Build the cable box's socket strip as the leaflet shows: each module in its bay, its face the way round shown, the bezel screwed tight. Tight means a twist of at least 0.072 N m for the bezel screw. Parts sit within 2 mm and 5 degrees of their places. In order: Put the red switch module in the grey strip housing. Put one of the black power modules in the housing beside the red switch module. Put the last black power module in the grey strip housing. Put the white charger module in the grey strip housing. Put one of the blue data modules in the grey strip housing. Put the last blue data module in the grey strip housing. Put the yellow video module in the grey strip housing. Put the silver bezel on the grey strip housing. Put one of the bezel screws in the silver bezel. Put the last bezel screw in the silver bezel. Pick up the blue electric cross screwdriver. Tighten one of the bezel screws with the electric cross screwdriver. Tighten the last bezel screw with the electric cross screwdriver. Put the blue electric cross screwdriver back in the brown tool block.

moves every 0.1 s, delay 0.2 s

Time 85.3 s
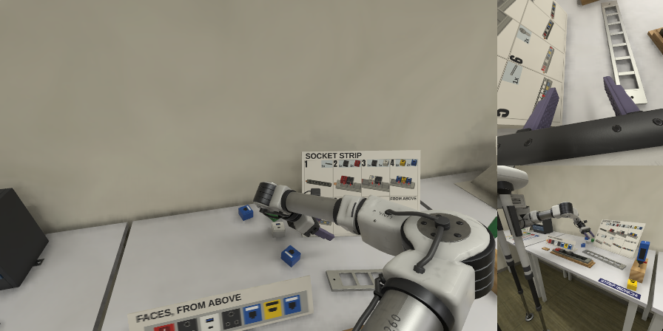C532 R556633370579561510514499401068e562566296

hold
hold
hold
hold
hold
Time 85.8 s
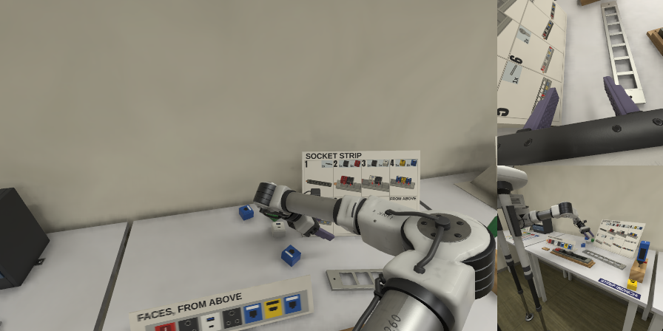C532 R556633370579561511514499401068e562566296

R490503506500501499500e488493512
R479506512500501498500e477493524
R468509520500502497500
R463512522e466506534
R461513524501502500500e462506534
R461512525501502501500e463510531
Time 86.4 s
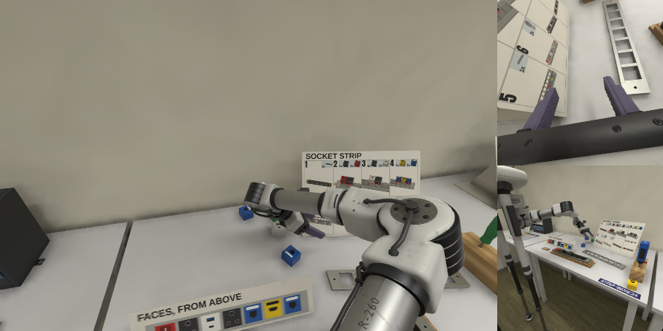C532 R547636375581558509511499401068e552566308

R461514526500503502500
R463516525499502503500
R470515521500502503500
R479511516500501503500
R489506509
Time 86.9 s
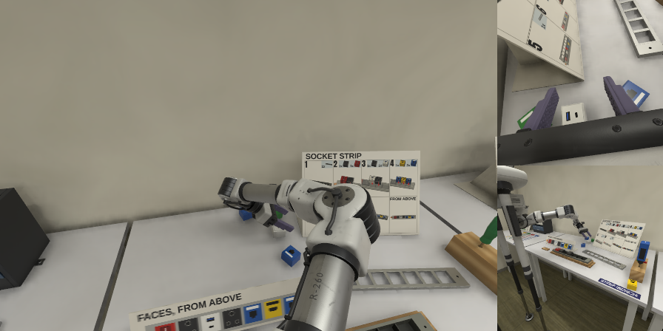C532 R528643388579561505507499400068e534574321

hold
R500500500
hold
hold
R504511502501500501500
